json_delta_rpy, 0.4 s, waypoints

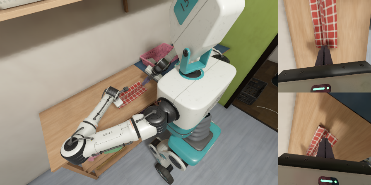R 441 -34 63, 49 27 -83, -77 -31 -56, 2. L 451 231 64, 47 -17 -87, -88 -2 -47, 2. Base. Camera -118 419 773, 54 -38 -75, -66 -75 -9

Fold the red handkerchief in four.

{"right": {"position": {"x": -14.1, "y": -0.1, "z": -34.1}, "rotation": {"roll": -0.2, "pitch": -1.4, "yaw": -0.9}, "grip": 0.00}, "left": {"position": {"x": -15.6, "y": 2.2, "z": -34.1}, "rotation": {"roll": -0.2, "pitch": -1.4, "yaw": 0.1}, "grip": 0.00}}
